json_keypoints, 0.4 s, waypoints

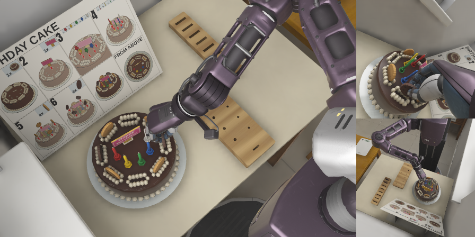R 390 15 155, 0 1 -100, 58 82 1, 3, tips 13 33 105, 20 48 105, 6 48 105, -9 35 48, -18 35 44. Base. Camera 140 213 991, 28 -28 -92, -72 -70 -1
{"arm": {"points": [389.7, 13.2, 275.4, 383.5, 5.6, 155.3, 396.6, 24.1, 155.6], "thumb": [12.5, 32.6, 104.6], "index": [19.7, 48.2, 104.7], "middle": [5.6, 47.7, 105.3], "ring": [-8.5, 35.1, 48.1], "little": [-18.1, 34.5, 43.8]}, "base": [0.0, 0.0, 0.000]}

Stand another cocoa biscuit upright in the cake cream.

{"arm": {"points": [383.4, 4.7, 270.3, 382.8, 3.0, 149.9, 394.0, 19.5, 151.3], "thumb": [13.3, 40.8, 101.8], "index": [19.5, 44.6, 103.4], "middle": [5.2, 43.3, 103.5], "ring": [-8.7, 34.8, 48.3], "little": [-17.6, 33.8, 44.4]}, "base": [-0.1, 0.2, 0.000]}
